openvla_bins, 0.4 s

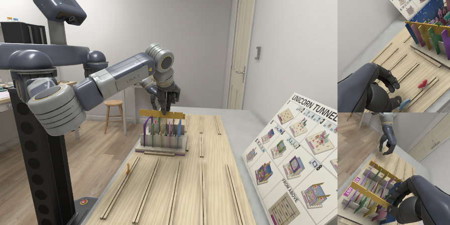R -15 -7 765, 0 94 35, 24 -34 91, 0, tips 15 40 124, 24 52 125, 6 53 125, -10 42 56, -22 42 51. L -53 -11 1103, 4 96 27, -94 -5 32, 13, tips 15 -33 124, 24 -61 125, 7 -61 125, -10 -41 66, -22 -39 59. Base. Camera 1197, 1 -96 -29

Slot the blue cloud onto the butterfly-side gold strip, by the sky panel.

129 136 136 129 113 124 0 128 128 128 128 128 128 128 128 128 128 128 128 128 128 128 124 138 143 128 98 118 34 128 128 128 128 128 128 128 128 128 128 128 128 128 128 128 128 128 128
